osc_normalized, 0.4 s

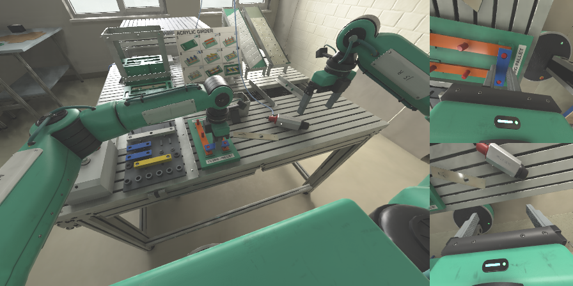R 449 -491 181, 0 -1 -100, 0 -100 1, 110. L 490 -146 63, 0 0 -100, -100 0 0, 25. Camera 130 -27 479, 65 -20 -74, -30 -95 0

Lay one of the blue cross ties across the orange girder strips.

[0.000, 0.000, 0.000, 0.000, 0.000, 0.000, -1.00, 0.002, 0.003, -0.054, 0.000, 0.000, 0.000, 0.98]
